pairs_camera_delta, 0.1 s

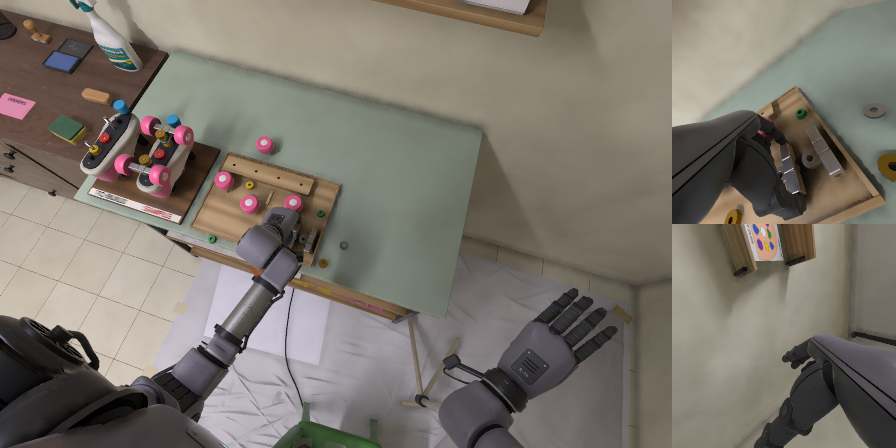R 369 165 547, 82 -18 54, 18 -82 -54, 96, tips 15 -12 123, 26 105 124, 5 106 125, -16 106 122, -40 102 103. L -120 27 893, 0 37 93, -23 90 -36, 43, tips 15 -6 124, 24 -84 125, 5 -44 74, -11 -40 66, -27 -38 60. Base. Head 33 69. Camera 869, 0 -36 -93

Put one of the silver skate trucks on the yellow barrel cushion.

R: position x=+0 y=+0 z=+0 middle middle_x=+0 middle_y=+0 middle_z=+0 ring ring_x=+0 ring_y=+0 ring_z=+0 | L: position x=+0 y=+0 z=+0 grip=-17 thumb thumb_x=+1 thumb_y=-18 thumb_z=-1 index index_x=-1 index_y=+17 index_z=-2 middle middle_x=+0 middle_y=+0 middle_z=-3 ring ring_x=+0 ring_y=+0 ring_z=-2 little little_x=+0 little_y=+0 little_z=-2 | base forward=+0 left=+0 turn_left=+0.0 | head pan=-0.2 tilt=-0.1
